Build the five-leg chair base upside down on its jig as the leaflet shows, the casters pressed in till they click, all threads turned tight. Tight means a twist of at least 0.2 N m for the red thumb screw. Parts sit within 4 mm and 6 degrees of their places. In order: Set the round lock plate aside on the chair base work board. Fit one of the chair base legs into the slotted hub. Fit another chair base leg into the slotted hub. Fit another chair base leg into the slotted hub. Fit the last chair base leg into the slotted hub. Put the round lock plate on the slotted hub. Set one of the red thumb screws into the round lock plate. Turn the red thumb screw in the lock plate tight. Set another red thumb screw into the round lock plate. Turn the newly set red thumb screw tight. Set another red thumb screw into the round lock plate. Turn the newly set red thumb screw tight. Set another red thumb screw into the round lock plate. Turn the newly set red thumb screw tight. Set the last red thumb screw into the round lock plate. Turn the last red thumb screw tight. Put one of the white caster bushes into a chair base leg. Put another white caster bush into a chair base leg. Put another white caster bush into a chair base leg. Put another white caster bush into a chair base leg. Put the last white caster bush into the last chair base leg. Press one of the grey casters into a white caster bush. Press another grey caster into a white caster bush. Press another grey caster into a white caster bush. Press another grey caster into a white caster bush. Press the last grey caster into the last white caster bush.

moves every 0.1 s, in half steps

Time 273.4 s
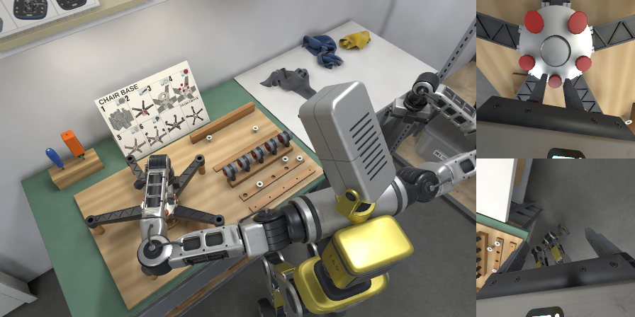C554 R645720435500600500595500470110e696692391 L438755386500600499488501599024e448698315

hold
hold
L500500502502506500500
L500500502502530500500
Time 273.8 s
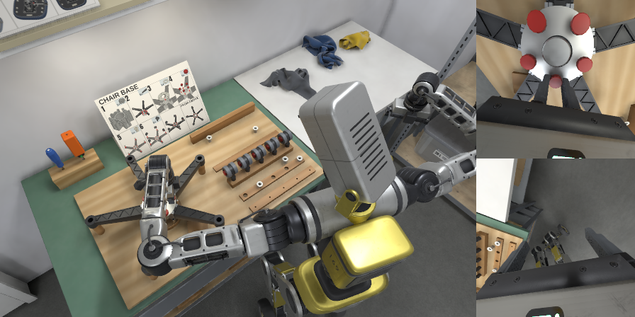C554 R645720435500600500595500470110e696692391 L438755386500600499490501600024e448698315

L500500502502560500500
L500502502502590500500
L500502502500610500500
L500502502500616500500
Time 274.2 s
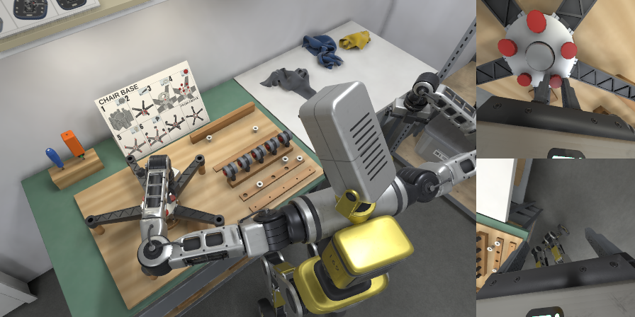C554 R645720435500600500595500470110e696692391 L438755386500600500558501582024e448698315

L500502502500616498500
L500502502500616498500
L500502502500618500500
L500502502502618500500
